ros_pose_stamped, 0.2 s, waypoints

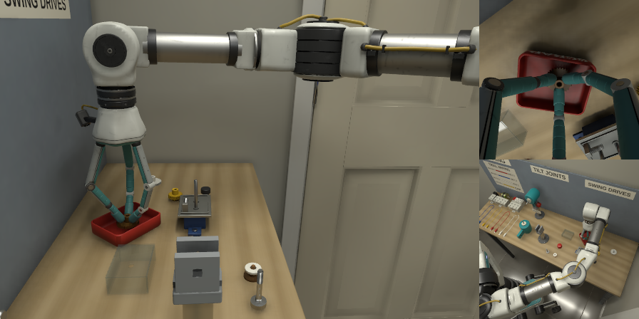R 660 65 25, 0 0 -100, -35 -94 0, 9, tips 0 -10 199, 10 6 199, -10 6 199. Base. Camera 174 432 361, 52 -78 -36, -82 -56 3
pose: {position: {x: 0.6599, y: 0.0651, z: 0.0252}, orientation: {x: -0.984, y: 0.178, z: -0.001, w: 0.001}}
gripper: {position: 0.0090}
thumb: {thumb_x: 0.0000, thumb_y: -0.0103, thumb_z: 0.1992}
index: {index_x: 0.0097, index_y: 0.0055, index_z: 0.1992}
middle: {middle_x: -0.0098, middle_y: 0.0056, middle_z: 0.1995}
base: {forward: 0.0000, left: 0.0000, turn_left: 0.000}

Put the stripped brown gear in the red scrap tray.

pose: {position: {x: 0.6605, y: 0.0655, z: 0.0212}, orientation: {x: -0.984, y: 0.178, z: -0.001, w: 0.001}}
gripper: {position: 0.0000}
thumb: {thumb_x: 0.0000, thumb_y: -0.0103, thumb_z: 0.1987}
index: {index_x: 0.0091, index_y: 0.0051, index_z: 0.1987}
middle: {middle_x: -0.0093, middle_y: 0.0051, middle_z: 0.1990}
base: {forward: 0.0000, left: -0.0001, turn_left: 0.000}
